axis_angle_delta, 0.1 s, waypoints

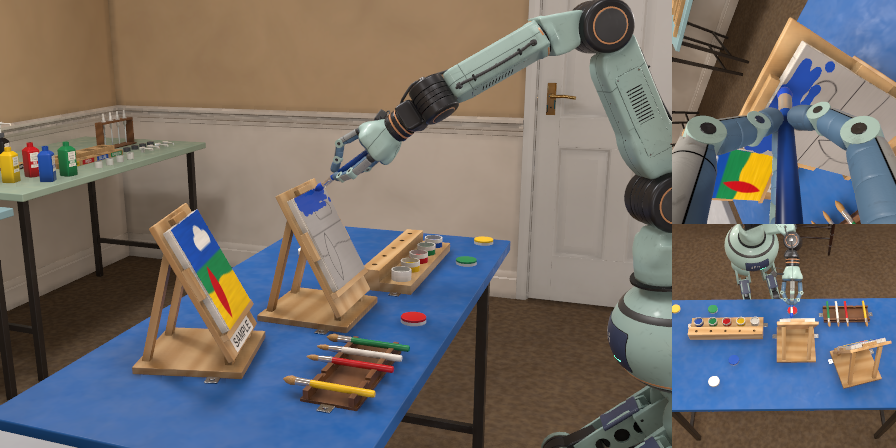R 618 45 302, 76 -23 -61, -59 16 -79, 6, tips 0 -9 145, 10 6 145, -10 5 145. Base. Camera 427 1634 608, 12 -96 -25, -99 -12 -1

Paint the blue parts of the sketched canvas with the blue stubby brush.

position: -0.6 -3.1 0.0; rotation: -0.30 0.35 -0.89 0.1; gripper: 0.4; thumb: 0.0 1.5 -0.9; index: -2.2 -1.1 -1.6; middle: 2.3 -1.2 -1.7
base: 0.0 0.0 0.0
